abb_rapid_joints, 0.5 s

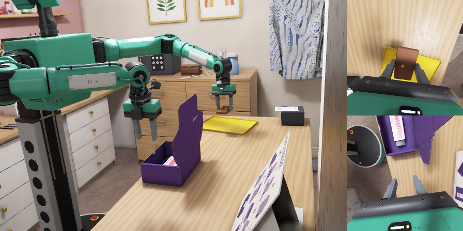R joints 91 42 -93 89 96 -83 -49, 638 -222 223, -2 12 -99, 99 12 -1, 45. L joints 90 53 -107 75 95 -73 -71, 664 445 131, 1 1 -100, -100 3 -1, 54. Torso joints 681. Base. Camera 1219 -1078 586, -47 84 -28, 88 46 -8
T_ROB_R: MoveAbsJ [90.8,41.5,-93.4,89.4,96.1,-83.4,-49.3], vmax, fine, tool0;
T_ROB_R: g_MoveTo 44.8;
T_ROB_L: MoveAbsJ [90.1,53.1,-107.3,74.7,94.6,-73.0,-70.6], vmax, fine, tool0;
T_ROB_L: g_MoveTo 54.3;
Set_torso [681.3];
Set_base [0.0,0.0,0.0];

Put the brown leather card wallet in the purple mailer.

T_ROB_R: MoveAbsJ [90.6,41.5,-93.3,89.4,95.9,-83.3,-49.2], vmax, fine, tool0;
T_ROB_L: MoveAbsJ [90.3,47.9,-106.6,92.5,89.6,-73.2,-43.2], vmax, fine, tool0;
T_ROB_L: g_MoveTo 52.5;
Set_torso [682.4];
Set_base [0.1,0.1,0.0];
